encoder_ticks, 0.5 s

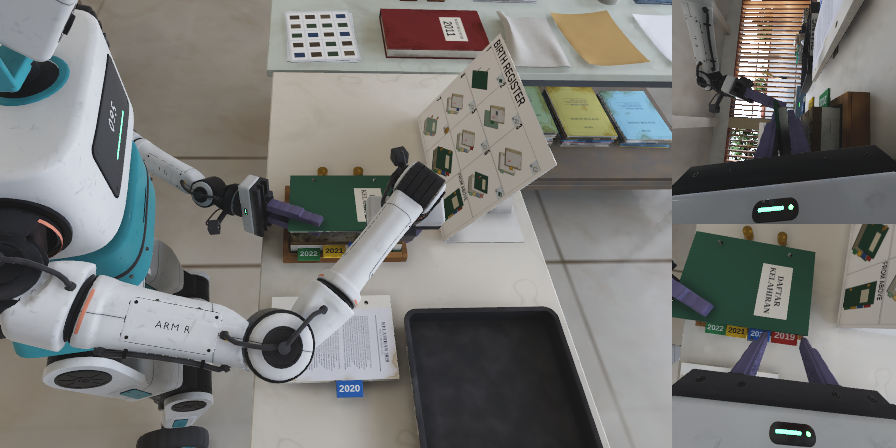R joints 68 17 -60 67 -107 87 -40, 579 -52 895, 4 31 -95, 99 -14 0, 60. L joints -14 20 -36 108 -138 -12 -115, 438 8 877, 84 -54 8, -3 -20 -98, 16. Torso joints 369. Base. Camera 346 -534 1656, 14 56 -81, 98 -18 5
2826,2239,1360,2806,831,3043,1598,60,1884,2274,1633,3279,482,1908,739,16,369,0,0,2048

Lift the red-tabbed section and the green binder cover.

2816,2299,1372,2855,849,3056,1586,60,1870,2254,1656,3290,456,1954,688,0,369,0,0,2048
